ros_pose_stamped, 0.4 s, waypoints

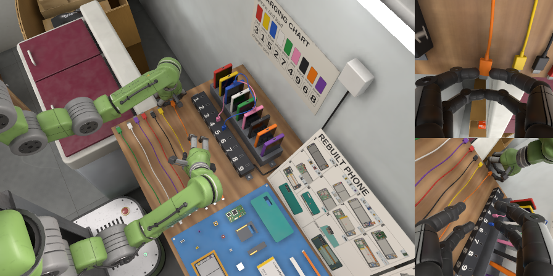R 519 -35 178, 23 74 -64, 58 42 70, 43, tips 19 -35 147, 18 24 147, -18 25 147, -18 -24 147. L 562 261 24, 0 22 -98, -100 -1 0, 12, tips 18 14 130, 18 -14 130, -18 -4 130, -18 7 130. Base. Camera 366 -433 1172, 19 37 -91, 87 -49 -2
right_pose: {position: {x: 0.5193, y: -0.0354, z: 0.1782}, orientation: {x: -0.330, y: -0.842, z: -0.426, w: 0.032}}
right_gripper: {position: 0.0432}
right_thumb: {thumb_x: 0.0185, thumb_y: -0.0352, thumb_z: 0.1469}
right_index: {index_x: 0.0184, index_y: 0.0240, index_z: 0.1468}
right_middle: {middle_x: -0.0184, middle_y: 0.0251, middle_z: 0.1469}
right_ring: {ring_x: -0.0184, ring_y: -0.0239, ring_z: 0.1468}
left_pose: {position: {x: 0.5621, y: 0.2614, z: 0.0236}, orientation: {x: -0.705, y: 0.701, z: 0.076, w: 0.077}}
left_gripper: {position: 0.0118}
left_thumb: {thumb_x: 0.0184, thumb_y: 0.0139, thumb_z: 0.1301}
left_index: {index_x: 0.0184, index_y: -0.0139, index_z: 0.1298}
left_middle: {middle_x: -0.0184, middle_y: -0.0044, middle_z: 0.1303}
left_ring: {ring_x: -0.0184, ring_y: 0.0072, ring_z: 0.1301}
base: {forward: 0.0000, left: 0.0000, turn_left: 0.000}

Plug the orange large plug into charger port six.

right_pose: {position: {x: 0.5211, y: -0.0252, z: 0.1788}, orientation: {x: -0.232, y: -0.886, z: -0.375, w: -0.141}}
right_gripper: {position: 0.0258}
right_thumb: {thumb_x: 0.0185, thumb_y: -0.0239, thumb_z: 0.1454}
right_index: {index_x: 0.0184, index_y: 0.0139, index_z: 0.1448}
right_middle: {middle_x: -0.0184, middle_y: 0.0140, middle_z: 0.1449}
right_ring: {ring_x: -0.0184, ring_y: -0.0143, ring_z: 0.1448}
left_pose: {position: {x: 0.5615, y: 0.1934, z: 0.0532}, orientation: {x: -0.709, y: 0.705, z: -0.026, w: -0.026}}
left_gripper: {position: 0.0000}
left_thumb: {thumb_x: 0.0184, thumb_y: 0.0073, thumb_z: 0.1268}
left_index: {index_x: 0.0184, index_y: -0.0044, index_z: 0.1255}
left_middle: {middle_x: -0.0184, middle_y: 0.0056, middle_z: 0.1244}
left_ring: {ring_x: -0.0184, ring_y: -0.0023, ring_z: 0.1246}
base: {forward: -0.0001, left: 0.0000, turn_left: 0.000}
